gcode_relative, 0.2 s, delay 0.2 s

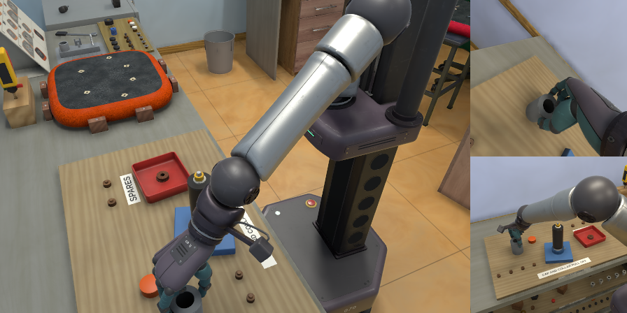R 564 408 860, 2 1 -100, 96 29 2, 32, tips 15 15 124, 16 79 126, 6 44 70, -10 40 62, -21 40 56. Camera 596 759 1478, -25 -72 -65, -94 34 0

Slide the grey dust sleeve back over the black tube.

G91 G1 X-7.4 Y-15.8 Z31.8 A0.0 B0.0 C-0.2 S16.9
M100 (middle) 0.0 0.0 -1.4
M100 (ring) 0.0 0.4 -1.2
M100 (little) 0.0 0.0 -0.9
